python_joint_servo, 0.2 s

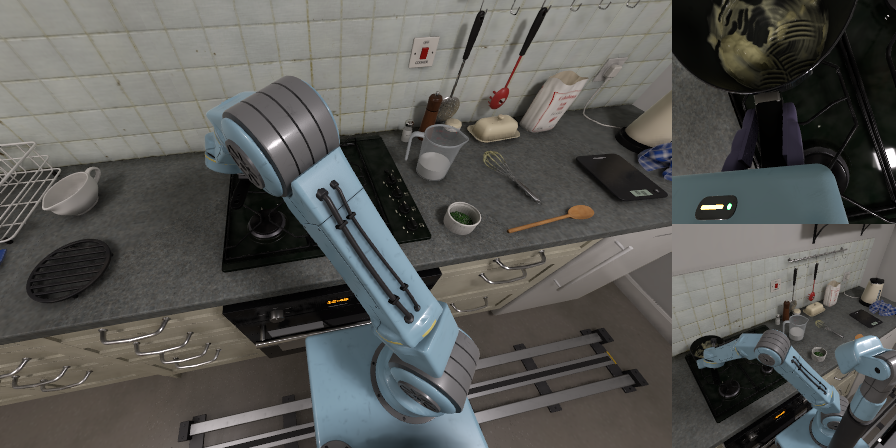R joints -44 36 -13 94 -53 33 -107, 622 290 112, 63 -12 -77, -18 -98 1, 27. Torso joints 529. Base. Camera 13 171 597, 60 -11 -79, -19 -98 0
arm.servo_j([-0.775, 0.630, -0.234, 1.645, -0.932, 0.578, -1.866])
arm.gripper.move(0.027)
torso.move(0.529)
base.move(0.000, 0.000, 0.000)

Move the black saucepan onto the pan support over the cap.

arm.servo_j([-0.770, 0.617, -0.227, 1.643, -0.929, 0.592, -1.884])
arm.gripper.move(0.000)
